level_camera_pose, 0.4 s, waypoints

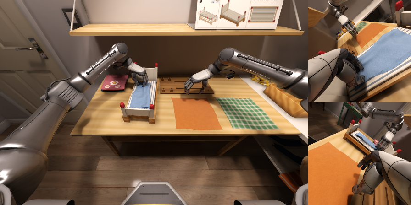R 248 409 493, -1 100 1, -100 -1 3, 62, tips 12 12 134, 25 90 135, 6 90 135, -12 91 131. L -93 415 587, 3 100 3, -100 3 7, 17, tips 16 -34 134, 25 -67 135, 7 -68 135, -11 -68 131. Base. Head 0 45. Camera 1277, 0 71 70, 100 0 0
R562602373499600501400499503062t500500500i500500500m500500500r500500500 L477604397503600503400503507017t500500500i500500500m500500500r500500500 B500500500 E500500

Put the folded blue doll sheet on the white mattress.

R562602373499600501400499503063m500499500r500499500 L478604397503600503400502507031t498507501i500492501m500497500r501498500
